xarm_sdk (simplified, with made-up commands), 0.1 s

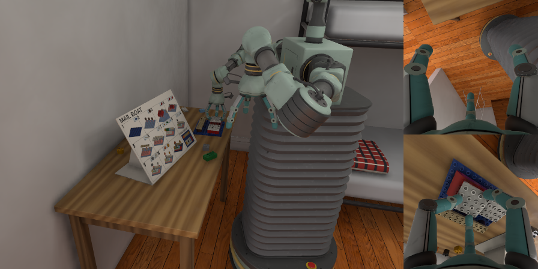R 352 -391 65, 0 -4 -100, 18 98 -4, 51, tips 0 -26 144, 34 15 147, -34 15 147. L 300 286 343, 0 0 -100, 0 -100 0, 142, tips 0 82 147, 71 -41 147, -71 -41 147. Base. Camera 482 1143 714, -3 -90 -44, -100 2 2
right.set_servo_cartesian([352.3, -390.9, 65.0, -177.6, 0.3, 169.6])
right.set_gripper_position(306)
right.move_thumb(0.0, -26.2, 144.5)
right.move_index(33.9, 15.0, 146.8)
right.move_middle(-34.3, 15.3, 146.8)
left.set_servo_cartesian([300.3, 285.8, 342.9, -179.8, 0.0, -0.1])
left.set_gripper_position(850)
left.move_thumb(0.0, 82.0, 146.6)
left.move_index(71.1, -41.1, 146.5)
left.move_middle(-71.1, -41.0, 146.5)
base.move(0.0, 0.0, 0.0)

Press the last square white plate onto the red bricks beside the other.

right.set_servo_cartesian([353.4, -388.9, 57.7, -177.9, 0.4, 168.9])
right.set_gripper_position(217)
right.move_thumb(0.0, -20.0, 142.1)
right.move_index(13.1, 7.8, 140.5)
right.move_middle(-13.5, 8.0, 140.6)
left.set_servo_cartesian([300.2, 285.8, 343.0, -179.9, 0.0, -0.1])
